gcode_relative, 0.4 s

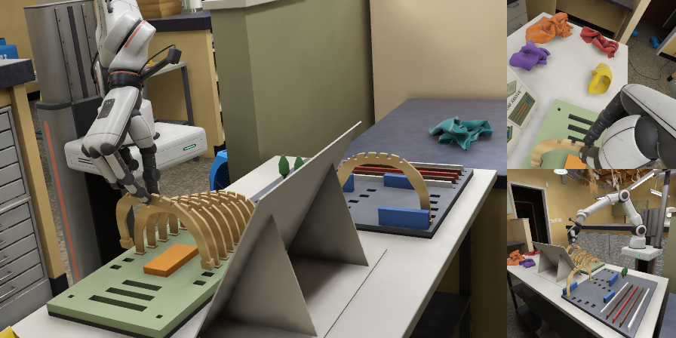R 607 -392 195, 21 20 -96, 4 -98 -20, 0, tips 22 55 176, 24 76 178, 9 64 89, -14 61 79, -31 59 72. Base. Camera 1503 -1082 575, -64 70 -31, 76 65 -10

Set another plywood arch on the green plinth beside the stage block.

G91 G1 X0.0 Y0.9 Z-4.3 A-0.8 B0.8 C0.5 S0.0
